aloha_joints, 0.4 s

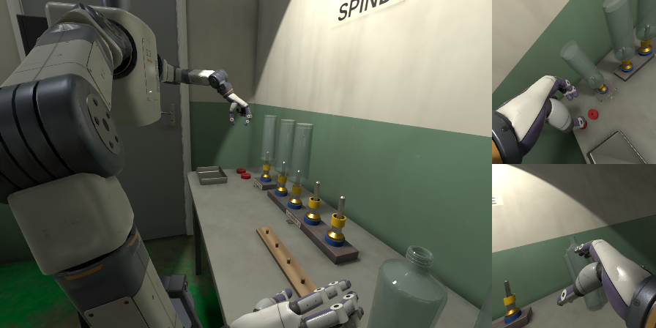R joints 38 65 -114 67 96 92 53, 460 -496 873, 84 54 -11, 46 -59 66, 96, tips 15 -13 123, 21 104 125, 4 106 126, -13 107 121, -27 101 104. L joints 84 89 -89 134 58 -62 53, 440 340 1033, 0 0 -100, -100 0 0, 44, tips 16 -17 124, 24 -76 125, 6 -77 125, -10 -40 66, -21 -39 59. Torso joints 749. Base. Camera 304 -748 1166, 15 94 -30, 99 -15 4
[1.473, 1.559, -1.554, 2.335, 1.015, -1.075, 0.916, 0.46, 0.016, -0.017, 0.124, 0.024, -0.076, 0.125, 0.006, -0.077, 0.125, -0.010, -0.040, 0.066, -0.021, -0.039, 0.059, 0.671, 1.142, -1.997, 1.174, 1.673, 1.610, 0.923, 1.00, 0.015, -0.013, 0.123, 0.021, 0.104, 0.125, 0.004, 0.106, 0.126, -0.013, 0.107, 0.121, -0.027, 0.101, 0.104, 0.749, 0.000, 0.000, 0.000]

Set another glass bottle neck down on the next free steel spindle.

[1.471, 1.559, -1.555, 2.335, 1.012, -1.074, 0.918, 0.46, 0.015, -0.017, 0.124, 0.024, -0.076, 0.125, 0.006, -0.077, 0.125, -0.010, -0.040, 0.066, -0.021, -0.039, 0.060, 0.651, 1.167, -2.035, 1.058, 1.749, 1.500, 1.366, 1.00, 0.015, -0.013, 0.123, 0.021, 0.105, 0.124, 0.004, 0.106, 0.126, -0.013, 0.107, 0.121, -0.028, 0.104, 0.103, 0.750, 0.000, 0.000, 0.000]
